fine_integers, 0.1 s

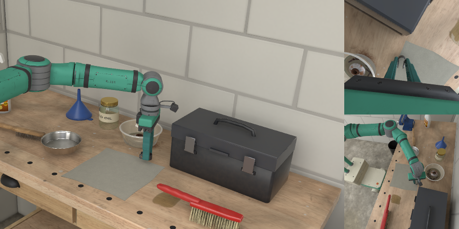R 747 -162 39, 0 0 -100, -94 -34 0, 28. Camera -483 -965 826, 80 46 -39, 53 -85 8
74676,-16189,3852,25734,-17998,-1,2774

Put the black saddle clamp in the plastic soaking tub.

75297,-15507,6737,27067,-15923,1,1792
